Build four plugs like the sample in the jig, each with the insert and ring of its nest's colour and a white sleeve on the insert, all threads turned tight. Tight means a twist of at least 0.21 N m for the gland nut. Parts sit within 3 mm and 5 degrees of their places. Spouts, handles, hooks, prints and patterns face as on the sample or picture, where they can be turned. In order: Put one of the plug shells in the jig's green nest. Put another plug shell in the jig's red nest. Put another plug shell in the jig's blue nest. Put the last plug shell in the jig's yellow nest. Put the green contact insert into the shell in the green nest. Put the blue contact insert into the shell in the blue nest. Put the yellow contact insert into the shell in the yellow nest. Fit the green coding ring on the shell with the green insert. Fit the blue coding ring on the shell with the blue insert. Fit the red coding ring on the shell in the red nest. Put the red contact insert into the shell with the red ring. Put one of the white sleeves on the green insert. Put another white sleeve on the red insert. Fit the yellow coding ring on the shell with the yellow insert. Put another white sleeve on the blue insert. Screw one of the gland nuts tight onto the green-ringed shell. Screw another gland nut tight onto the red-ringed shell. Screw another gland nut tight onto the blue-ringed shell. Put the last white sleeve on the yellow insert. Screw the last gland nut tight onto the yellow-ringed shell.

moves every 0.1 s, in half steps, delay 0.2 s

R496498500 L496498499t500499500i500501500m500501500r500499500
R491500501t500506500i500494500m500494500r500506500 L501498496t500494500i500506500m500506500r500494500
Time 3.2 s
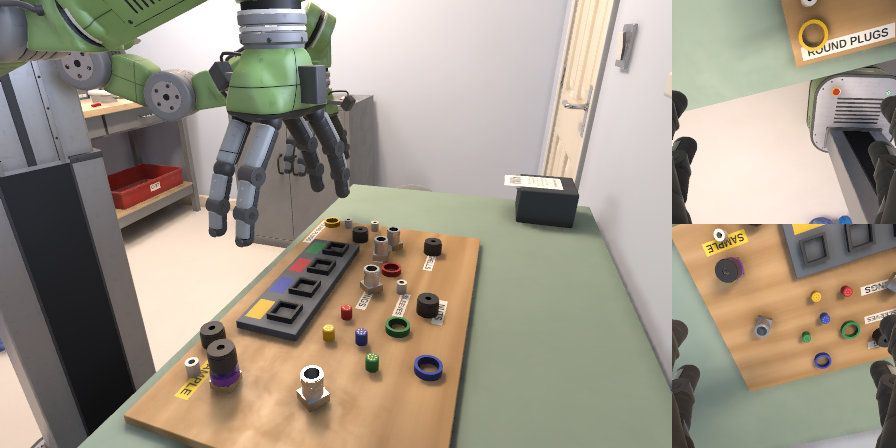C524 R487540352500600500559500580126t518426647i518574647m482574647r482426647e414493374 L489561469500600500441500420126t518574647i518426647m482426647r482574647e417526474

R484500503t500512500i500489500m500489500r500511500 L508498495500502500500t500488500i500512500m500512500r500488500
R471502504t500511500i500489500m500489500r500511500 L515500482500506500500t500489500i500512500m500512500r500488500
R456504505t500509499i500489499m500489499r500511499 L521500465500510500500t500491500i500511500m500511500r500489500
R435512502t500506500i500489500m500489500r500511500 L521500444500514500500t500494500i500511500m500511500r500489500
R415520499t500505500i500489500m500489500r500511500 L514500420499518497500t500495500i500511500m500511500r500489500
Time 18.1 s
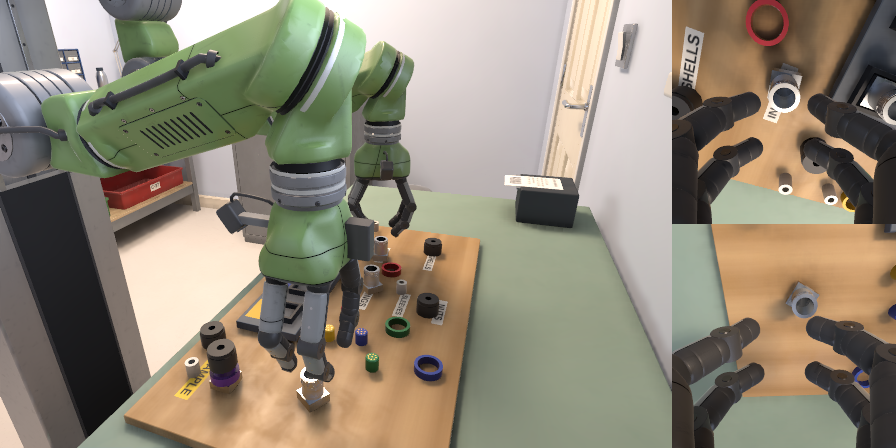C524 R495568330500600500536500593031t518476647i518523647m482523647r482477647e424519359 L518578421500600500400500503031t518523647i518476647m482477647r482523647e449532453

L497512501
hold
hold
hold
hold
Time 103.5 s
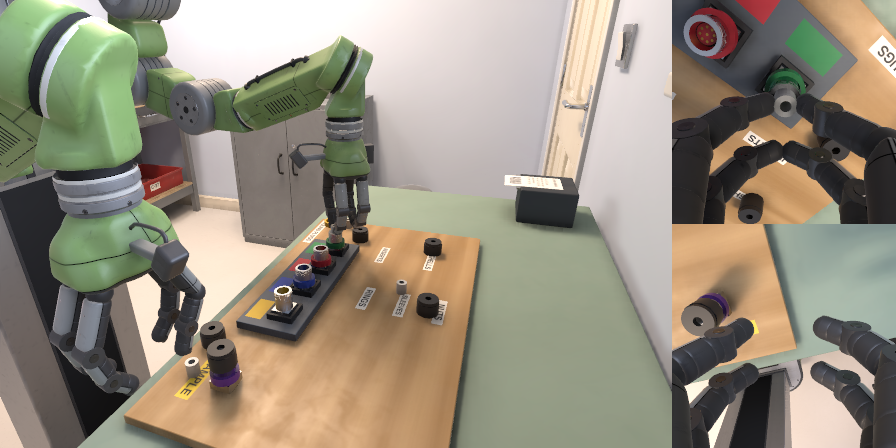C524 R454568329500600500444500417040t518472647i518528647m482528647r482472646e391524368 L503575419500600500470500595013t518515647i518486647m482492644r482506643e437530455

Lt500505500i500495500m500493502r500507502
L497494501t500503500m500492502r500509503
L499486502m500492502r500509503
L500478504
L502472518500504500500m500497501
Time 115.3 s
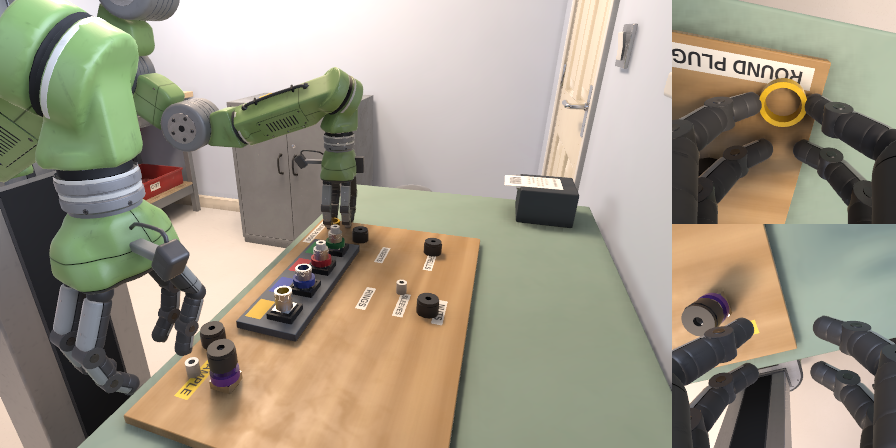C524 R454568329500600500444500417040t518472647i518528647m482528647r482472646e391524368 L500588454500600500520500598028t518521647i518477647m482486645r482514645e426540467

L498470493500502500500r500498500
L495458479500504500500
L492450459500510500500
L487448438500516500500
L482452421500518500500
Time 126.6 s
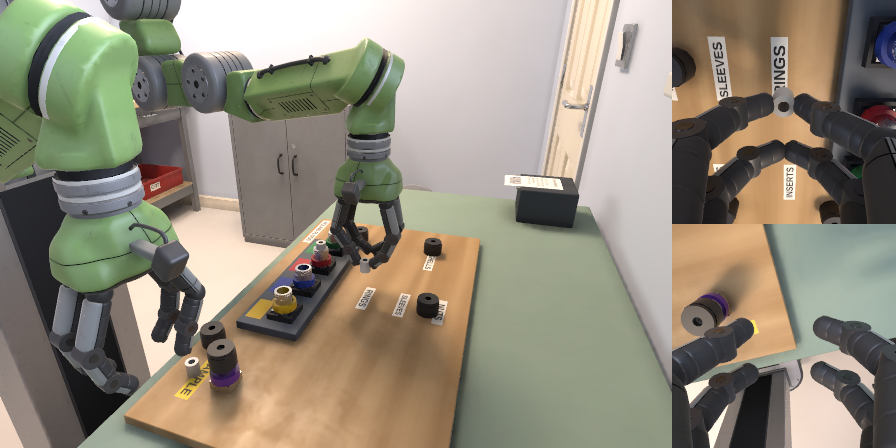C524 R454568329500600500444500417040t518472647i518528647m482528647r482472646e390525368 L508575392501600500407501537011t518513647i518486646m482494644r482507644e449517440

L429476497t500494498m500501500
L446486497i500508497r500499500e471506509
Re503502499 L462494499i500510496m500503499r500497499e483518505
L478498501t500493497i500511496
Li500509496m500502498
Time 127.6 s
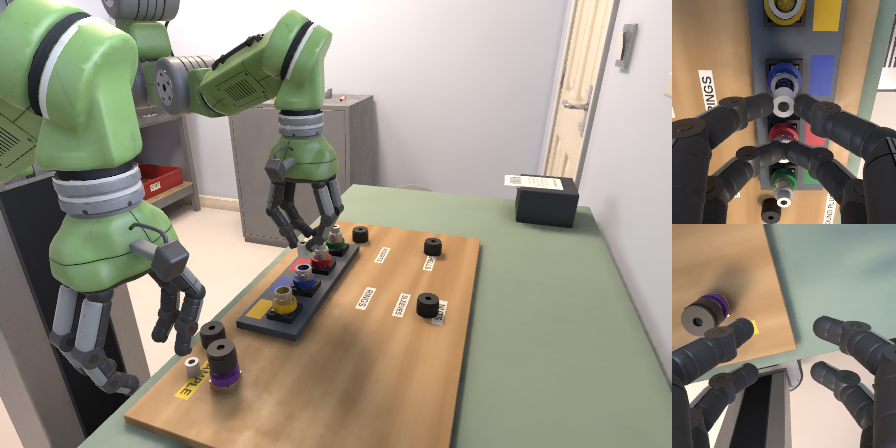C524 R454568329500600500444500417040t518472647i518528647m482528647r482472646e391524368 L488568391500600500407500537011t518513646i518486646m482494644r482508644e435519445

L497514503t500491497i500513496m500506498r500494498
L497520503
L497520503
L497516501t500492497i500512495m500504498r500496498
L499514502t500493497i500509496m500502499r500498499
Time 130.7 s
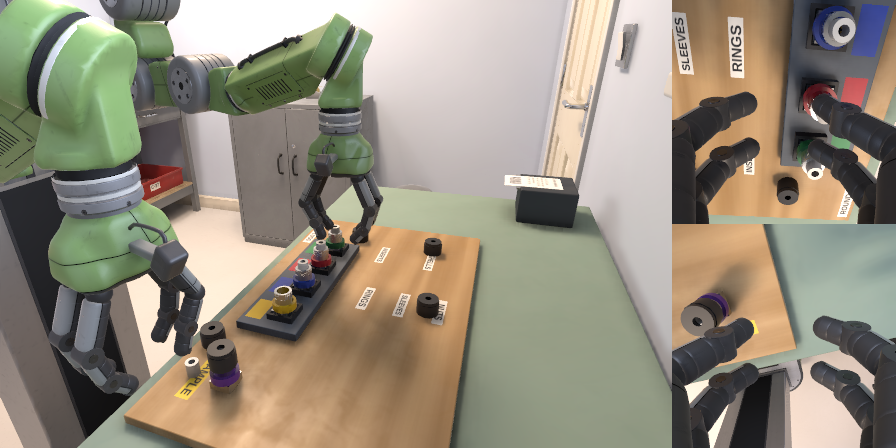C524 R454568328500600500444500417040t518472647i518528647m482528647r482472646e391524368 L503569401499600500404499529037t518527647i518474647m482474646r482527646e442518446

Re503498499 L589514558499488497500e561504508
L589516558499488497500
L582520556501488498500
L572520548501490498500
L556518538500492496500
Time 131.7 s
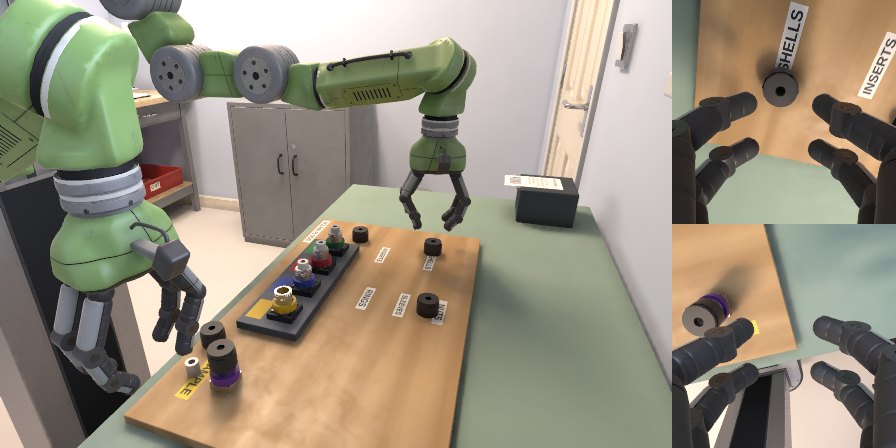C524 R454568329500600500444500417040t518472647i518528647m482528647r482472646e390524368 L542577426499600500401499512037t518527647i518474647m482474646r482527646e469515450

hold
hold
hold
L498498499
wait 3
L496512500500492500500
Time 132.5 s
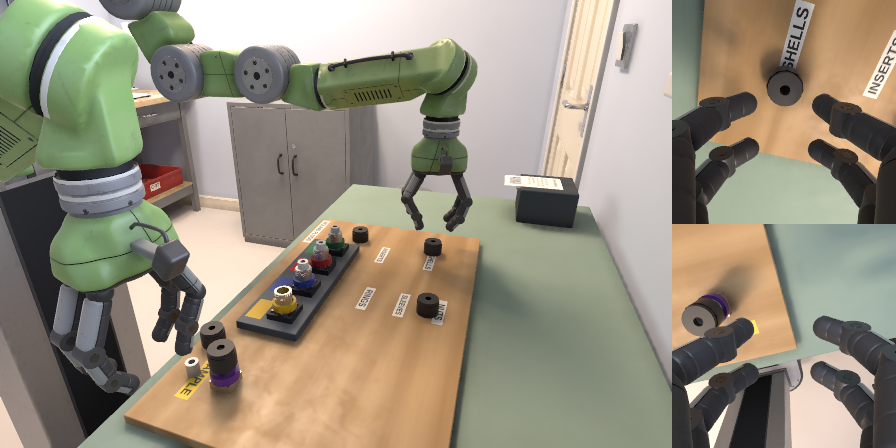C524 R454568329500600500444500417040t518472647i518528647m482528647r482472646e390524368 L543577426500600500401500511037t518527647i518474647m482474646r482527646e469515450

L496528500500486500500
L496536500500490500500
L498534499
L498526499
L497516501
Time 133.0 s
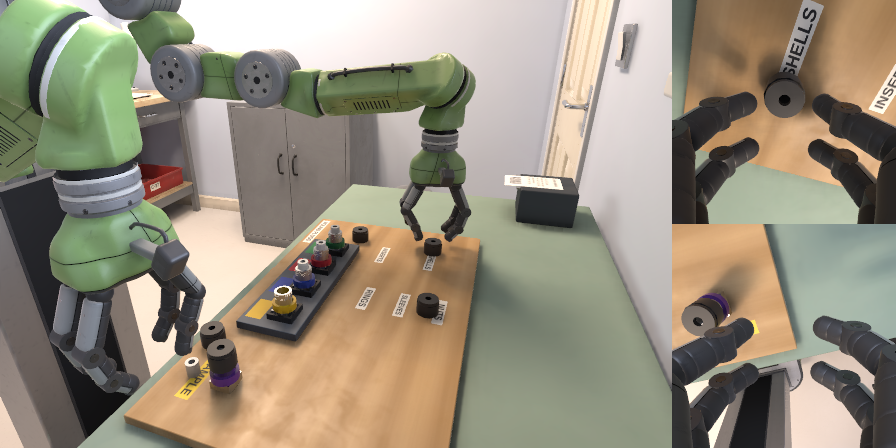C524 R454568329500600500444500417040t518472647i518528647m482528647r482472646e390524368 L542583425500600500400500505037t518527647i518474647m482474646r482527646e469517450

L497508501
hold
L497498501
hold
Lt500496499i500504499m500502500r500498500
Lt500491499i500509499m500508500r500492500
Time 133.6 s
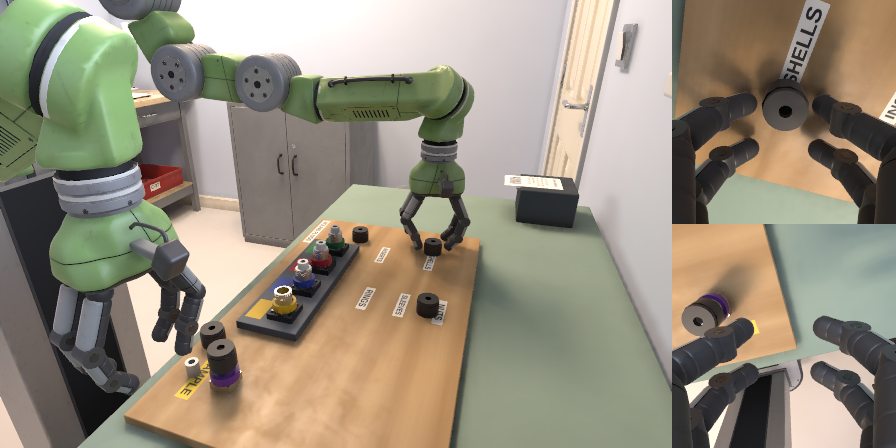C524 R454568329500600500444500417040t518472647i518528647m482528647r482472646e390524368 L542587425500600500400500505037t518527647i518474647m482474646r482527646e469519450

Lt500487500i500512500m500512500r500489500
Lt500489500i500511500m500512500r500489500
Lt500498499i500505498m500502499r500498499
Lt500493496i500515494m500507496r500492496
Lt500487493i500524489m500514492r500486492
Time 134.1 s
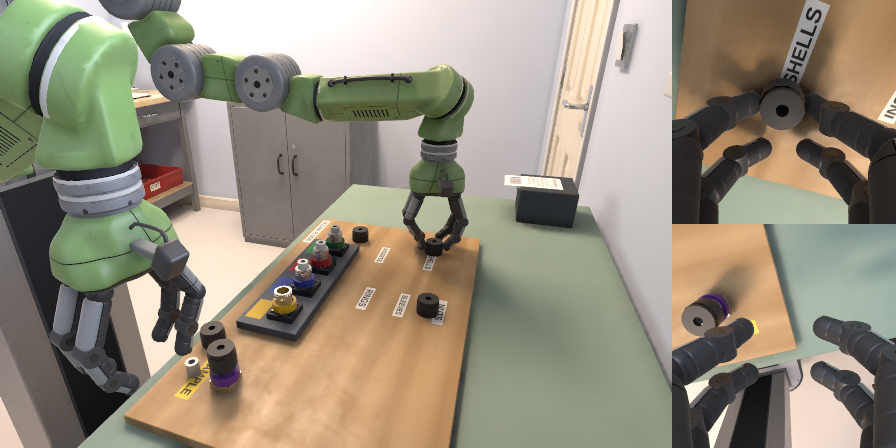C524 R454568329500600500444500417040t518472647i518528647m482528647r482472646e390524368 L542586425500600500400500505027t518520648i518477648m482485647r482516646e469519450

Lt500484493i500524490m500516493r500484493
L497496501t500481493i500525490m500513495r500487495
L493490502
L487482501500498500500t500482493r500492497
L471474498500486500500
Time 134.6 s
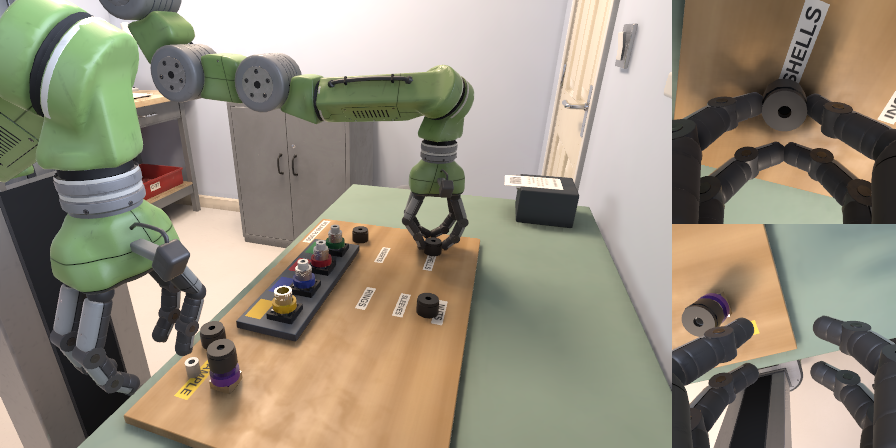C524 R454568329500600500444500417040t518472647i518528647m482528647r482472646e390524368 L542586425500600500400500505025t518520646i518479646m482494641r482506641e469519450

L452468497500474500500
L429462495500458500500
L413458494500444500500e430506511
L403456492499434502500
L402458489499426502500
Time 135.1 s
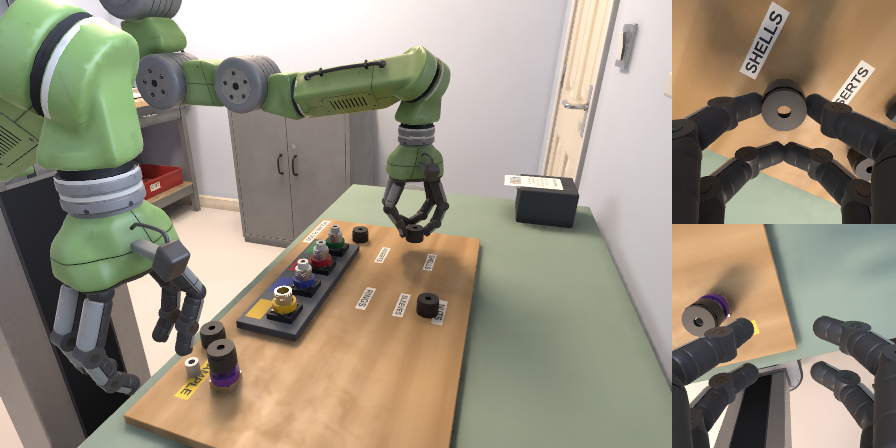C524 R454568329500600500444500417040t518472647i518528647m482528647r482472646e390524368 L530578424501600500402501481025t518520647i518479646m482494642r482506642e459519452

L400462487501422503500e429496512
L403464486501424503500e436508513
L413472487501432503500e445512512
L427480490499440504500e456510509
L445490493499454504500e469508508
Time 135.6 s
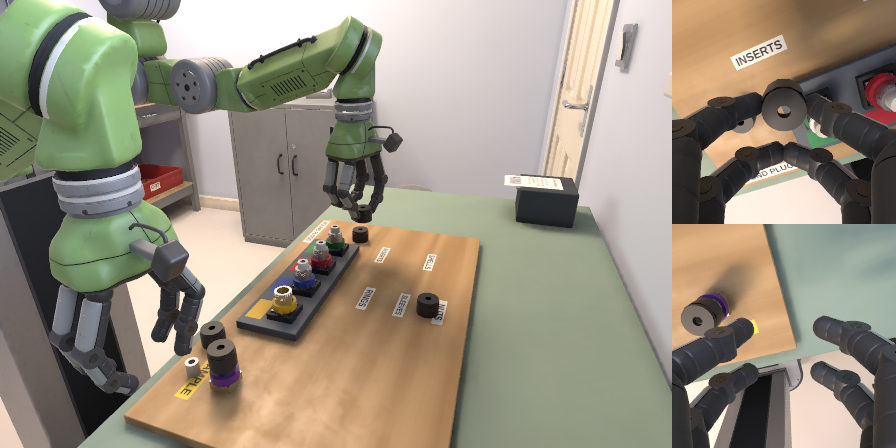C524 R454568329500600500444500417040t518472647i518528647m482528647r482472646e390524368 L505568421501600500435501424025t518520647i518479646m482494642r482506642e438520456

L460496494501468503500e482506504
Re501500498 L478500496501482503500e491506501
L492500499
hold
hold
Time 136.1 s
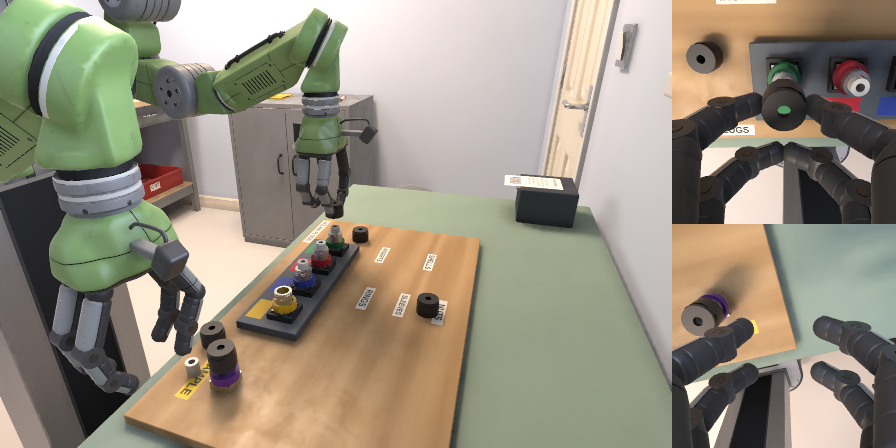C524 R454568329500600500444500417040t518472647i518528647m482528647r482472646e391525368 L494566419500600500462500408025t518520647i518479646m482494642r482506642e430523458

hold
L497518501
Re501498498 L497534501e500528500
L497532501
L500520500
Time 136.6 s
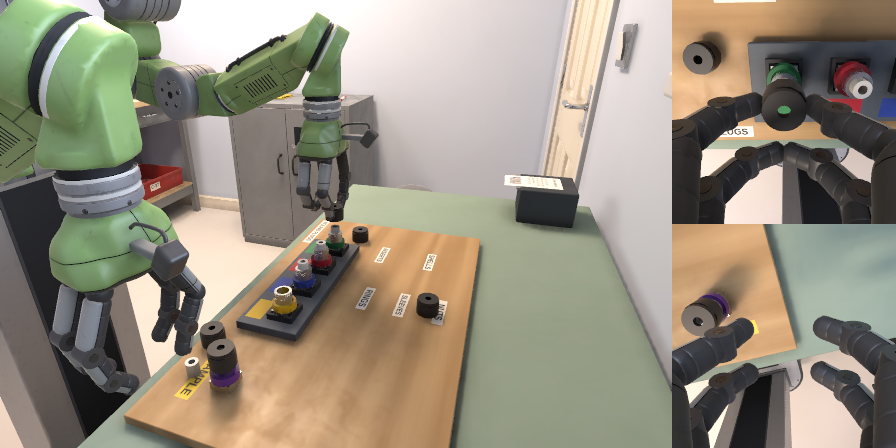C524 R454568329500600500444500417040t518472647i518528647m482528647r482472646e391525368 L494569419499600500462500408025t518520647i518479646m482494642r482506642e430523458

L499514502
L497512501
L497510501
L499508502499504497500
L500504504498526499500
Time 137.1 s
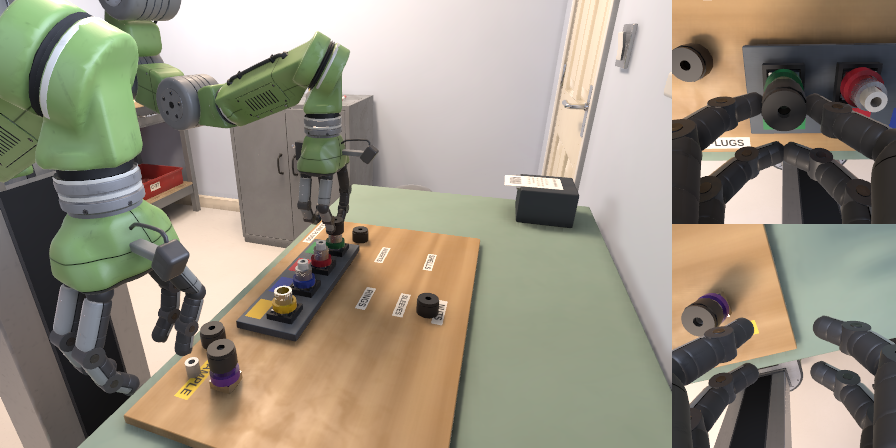C524 R454568329500600500444500417040t518472647i518528647m482528647r482472646e391524368 L494574419499600500462500408025t518520647i518479646m482494642r482506642e430528458

L502502507500552500500
L505500510500580500500
Re501498498 L509500512500600500500e511522498
L512500509500608500500
L514500507500610500500
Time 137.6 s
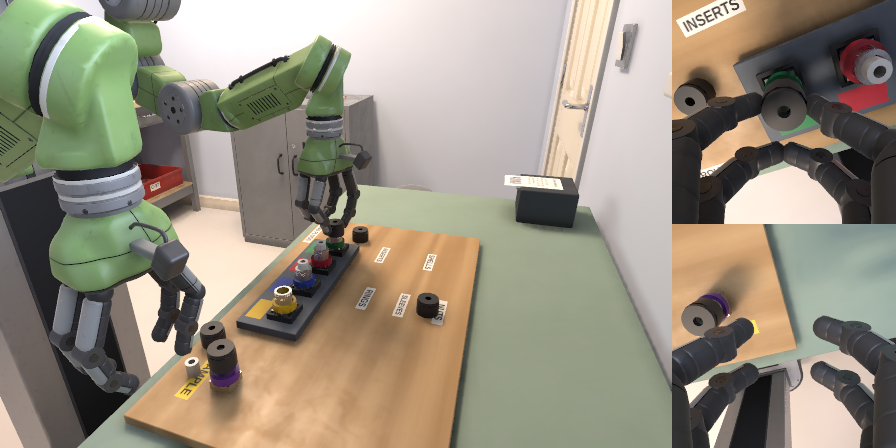C524 R454568329500600500444500417040t518472647i518528647m482528647r482472646e391524368 L495575421500600500425500434025t518520646i518479646m482494642r482506642e430530458

L513500505500612500500e515506495
L515500501500612500500e513498494
L514500497500610500500e515496493
L513500494501612498500e516500491
L512500491501612498500e514502490
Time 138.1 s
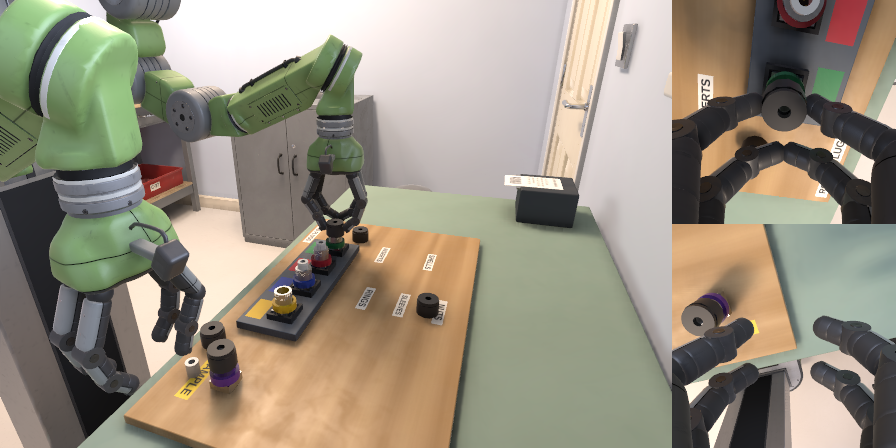C524 R454568329500600500444500417040t518472647i518528647m482528647r482472646e390524368 L499575422500600500405500530025t518520646i518479646m482494642r482506642e434533457

L509500488500610500500e514502490
L506500485500610500500e512500490
Re503498499 L504500484500612500500e510504491
L499500485500612500500e507502492
L497500484498612499500e503500492
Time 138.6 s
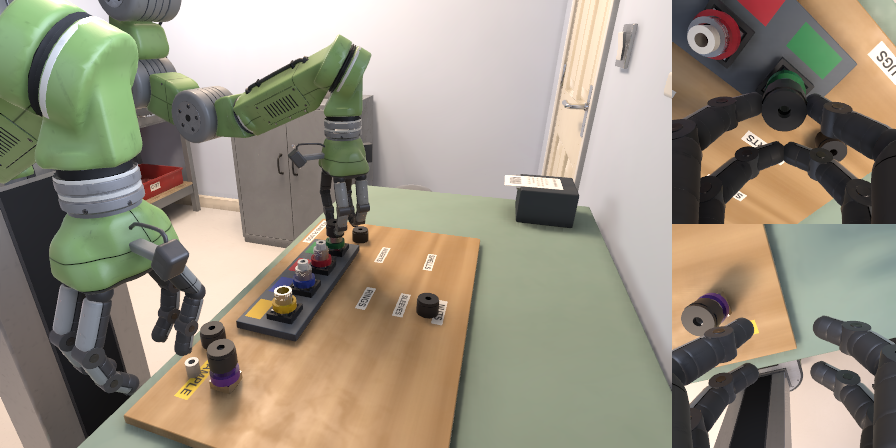C524 R454568329500600500444500417040t518472647i518528647m482528647r482472646e391525368 L502575419500600500477500597025t518520647i518479646m482494642r482506642e437533455

R497500501 L493500485498610499500e500502494
L490500488500612500500e498504495
L487500489500612500500e494502498
L484500490498612499500e491500501
L483500494498610499500e490502503
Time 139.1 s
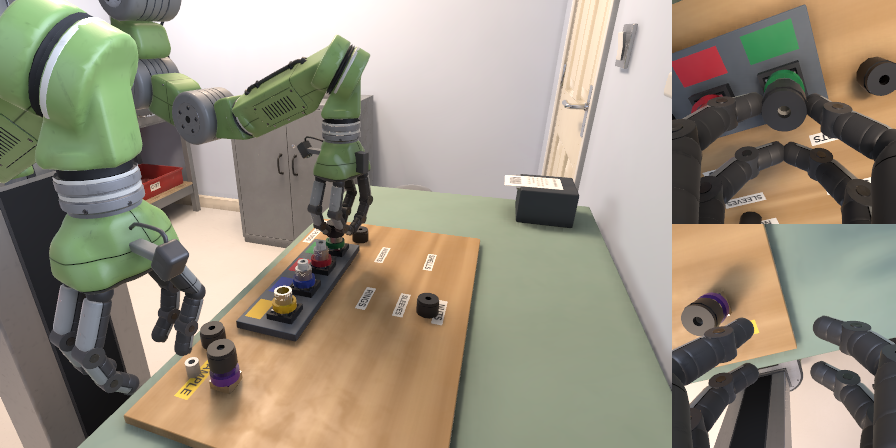C524 R454568329500600500444500417040t518472647i518528647m482528647r482472646e390525368 L501575415500600500572500569025t519520646i518479646m482494642r482506642e438534453

L482500498500610500500e490502505
L481500499500612500500e490502505
L482500504500612500500e487502506
L484500509500612500500e489504507
L485500512500612500500e489506507
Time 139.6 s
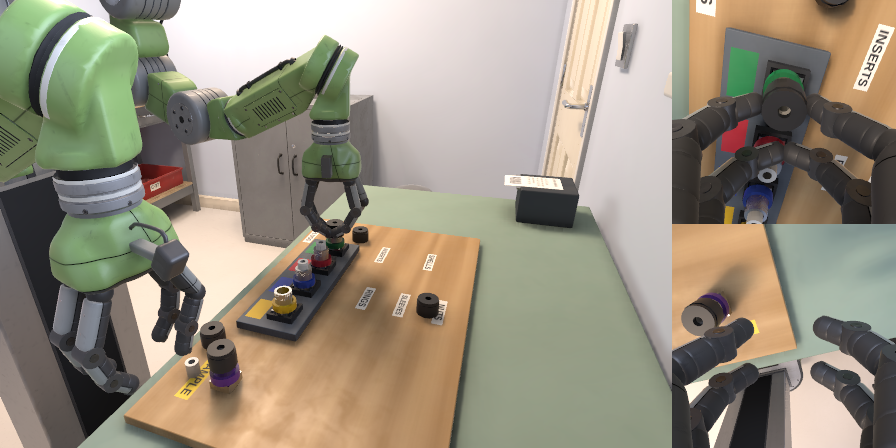C524 R454568329500600500444500417040t518472647i518528647m482528647r482472646e390524368 L497575413500600500596500474025t519520646i518479646m482494642r482506642e435534454

L487500512500610500500
L489500513499606502500
L493500514499590502500
L496500511500568500500
L498500506500538500500
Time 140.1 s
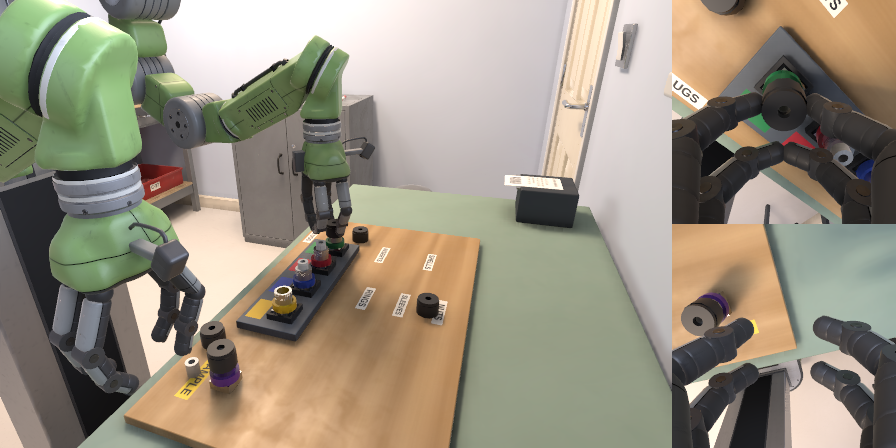C524 R454568329500600500444500417040t518472647i518528647m482528647r482472646e390524368 L494575416500600500530500405025t519520646i518479646m482494642r482506642e432536456

L497500503500514500500
L497500501
hold
Lt500486495i500519493m500506497r500494497
L497500501500498500500t500495498i500507498m500502499r500498499
L497500501500494500500t500501500i500499500m500499500r500501500
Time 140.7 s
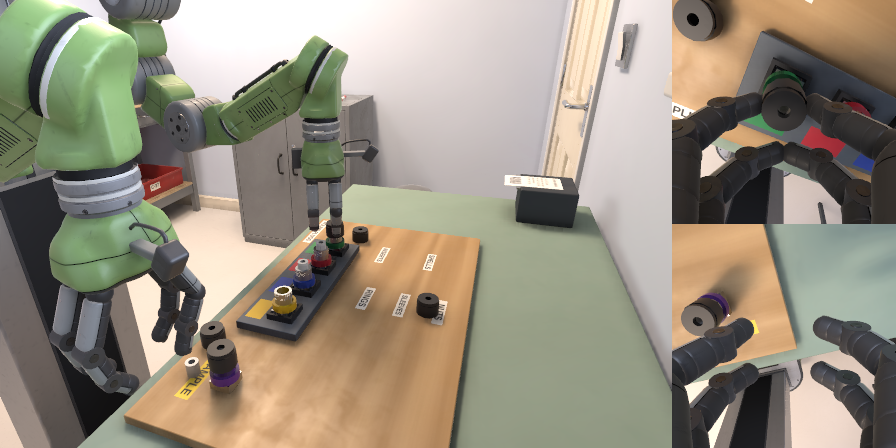C524 R454568329500600500444500417040t518472647i518528647m482528647r482472646e390524368 L494575417500600500506500400025t519520646i518479646m482494642r482506642e432538456

L498500499500488500500t500501500i500499500m500499500r500501500
L499498497500478500500t500502500i500499500m500498500r500502500
L500498496500460500500t500502500i500498500m500498500r500502500
L501498492500440500500t500506500i500495500m500492501r500508501
L504498489500416500500i500495500m500486503r500513503
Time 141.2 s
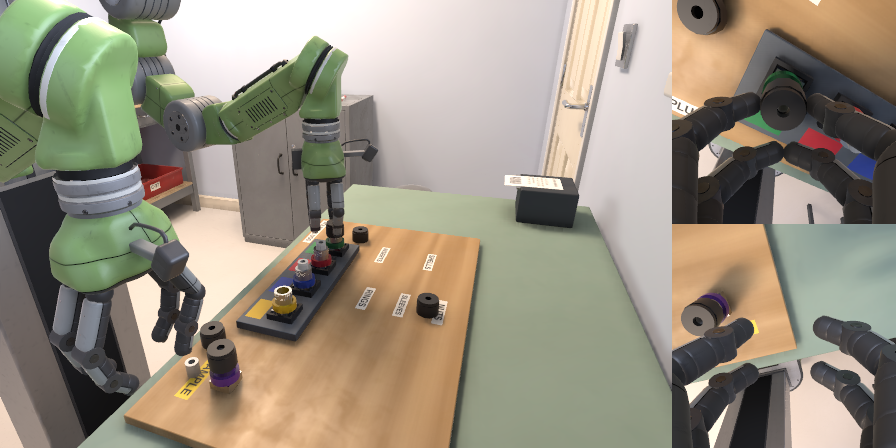C524 R454568329500600500444500417040t518472647i518528647m482528647r482472646e390524368 L494575417500600500516500401029t519522647i518477647m482493642r482508642e432537456

L507498488500400500500t500503500i500498500m500485504r500514504
L510498489498390499500m500488503r500511503
L514498492498388499500t500499500m500493502r500507502
L514498497500390500500i500501500
L515498499501390498500
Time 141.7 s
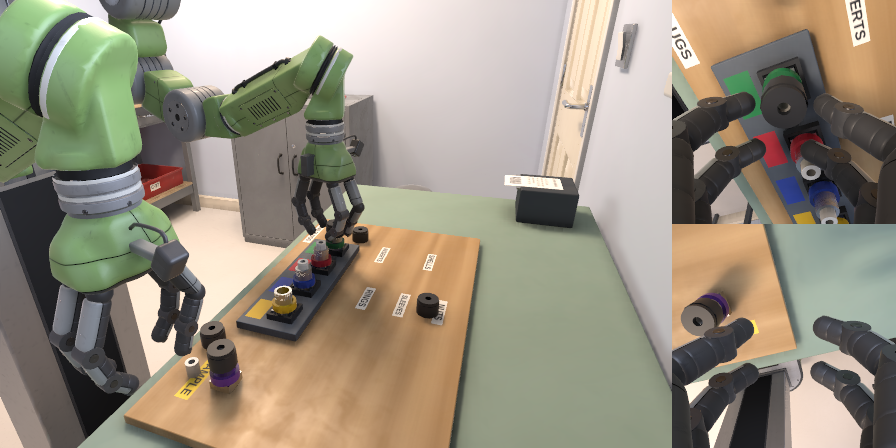C524 R454568329500600500444500417040t518472647i518528647m482528647r482472646e390524368 L495575414500600500581500442039t519527647i518472647m482478646r482522645e433532455

L515498501501390498500m500499500e510486497
L513498505500388500500r500501500
L514498509500388500500
L513498511500388500500
L510498514500390500500
